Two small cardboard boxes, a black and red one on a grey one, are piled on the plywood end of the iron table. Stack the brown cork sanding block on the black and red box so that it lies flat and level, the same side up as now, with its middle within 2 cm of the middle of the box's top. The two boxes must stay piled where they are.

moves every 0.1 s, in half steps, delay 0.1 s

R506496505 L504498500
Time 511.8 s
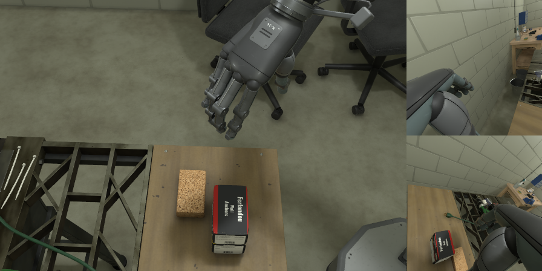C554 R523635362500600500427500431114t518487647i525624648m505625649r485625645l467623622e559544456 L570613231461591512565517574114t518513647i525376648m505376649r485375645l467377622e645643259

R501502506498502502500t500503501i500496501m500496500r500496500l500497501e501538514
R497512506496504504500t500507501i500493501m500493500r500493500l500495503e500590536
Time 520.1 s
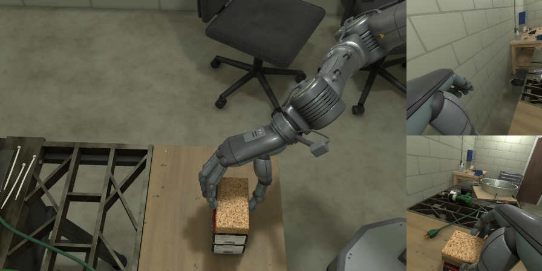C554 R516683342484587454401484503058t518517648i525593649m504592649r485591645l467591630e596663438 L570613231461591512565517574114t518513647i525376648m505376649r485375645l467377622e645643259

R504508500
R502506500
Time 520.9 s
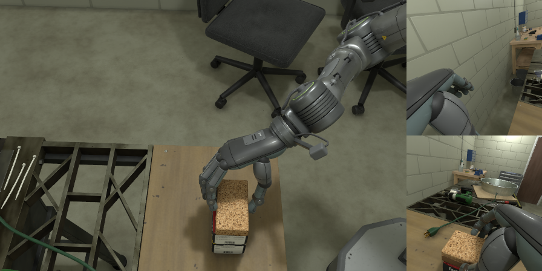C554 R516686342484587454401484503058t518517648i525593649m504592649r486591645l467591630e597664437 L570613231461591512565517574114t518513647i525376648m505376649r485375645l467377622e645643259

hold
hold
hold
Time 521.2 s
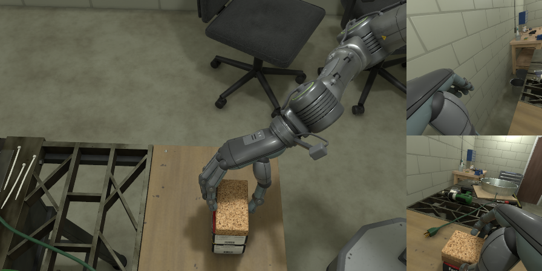C554 R516685342484587454401484503059t518516648i525593649m504592649r486591645l467591630e597664437 L570613231461591512565517574114t518513647i525376648m505376649r485375645l467377622e645643259

hold
R504498500t499510499i500495500m500497500r500499500l500499500
Rt500502500i500499500m500499500r500499500l500499500
Rt500499500i500501500m500501500r500501500l500501500
hold
Rt500499500i500501500m500501500r500502500l500502500
Ri500501500m500501500r500502500l500502500
Rt500496500i500504500m500504500r500504500l500505500
Rt499493500i500508500m500508500r500510500l500510500
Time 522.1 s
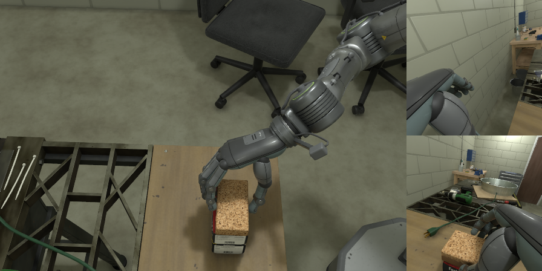C554 R516686342484587454401484503062t519515648i525595649m504593649r486593645l467593630e597664437 L570613231461591512565517574114t518513647i525376648m505376649r485375645l467377622e645643259

Rt499491500i500510500m500511500r500512500l501511500
Rm500509500r500510500l501508500
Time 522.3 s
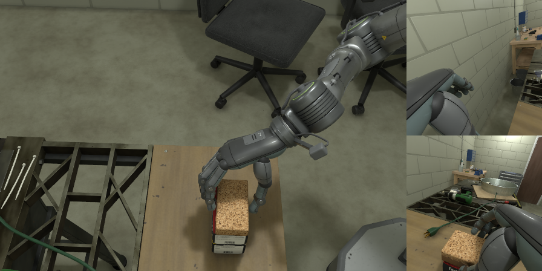C554 R516686342484587454401484503068t518512648i525598649m504597649r486597645l467597630e597664437 L570613231461591512565517574114t518513647i525376648m505376649r485375645l467377622e645643259

Ri500504500
Rl500501500
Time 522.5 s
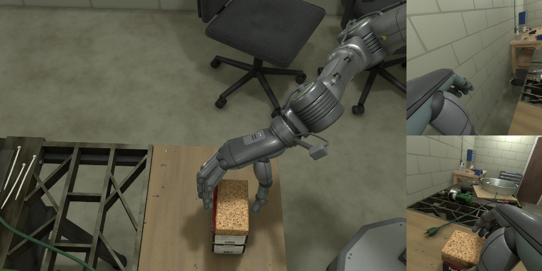C554 R516686342484587454401484503080t518506648i525605649m504604649r486605645l468605630e597664437 L570613231461591512565517574114t518513647i525376648m505376649r485375645l467377622e645643259

R502490500l499503499
R502476500
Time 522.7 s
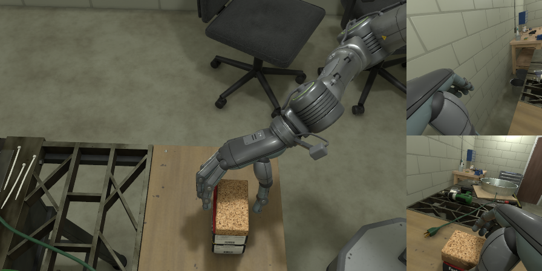C554 R516686342484587454401484503083t518505648i525606649m504606649r486606645l468606630e597664437 L570613231461591512565517574114t518513647i525376648m505376649r485375645l467377622e645643259

R502454500
R504432498
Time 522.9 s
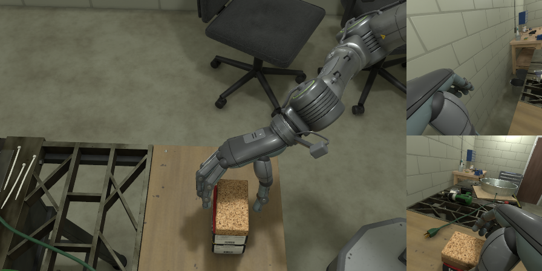C554 R516684343484587454401484504083t518505648i525606649m504606649r486606645l467608629e596663437 L570613231461591512565517574114t518513647i525376648m505376649r485375645l467377622e645643259

R504412498
R504398498
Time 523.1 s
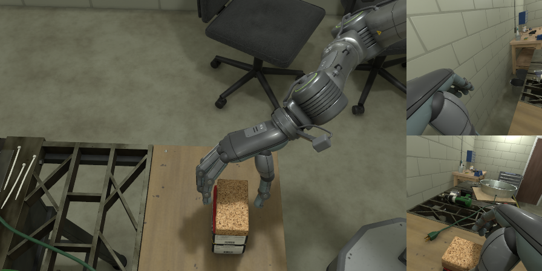C554 R516678342484587454401484504083t518505648i525606649m504606649r486606645l467608629e593661439 L570613231461591512565517574114t518513647i525376648m505376649r485375645l467377622e645643259

R504396500
R504406500
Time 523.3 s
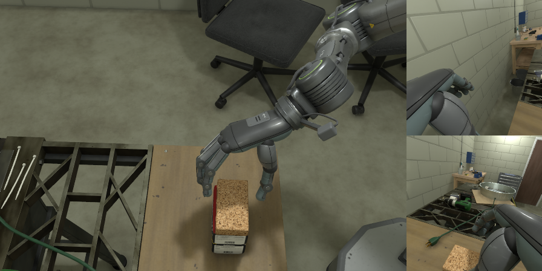C554 R516670342484587454401484504083t518505648i525606649m504606649r486606645l467609629e587657440 L570613231461591512565517574114t518513647i525376648m505376649r485375645l467377622e645643259

R502426500
R502454498
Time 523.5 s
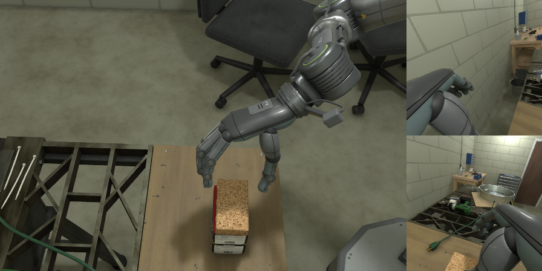C554 R516662343484587454401484504083t518505648i525606649m504606649r486606645l467609629e581652442 L570613231461591512565517574114t518513647i525376648m505376649r485375645l467377622e645643259

hold
hold
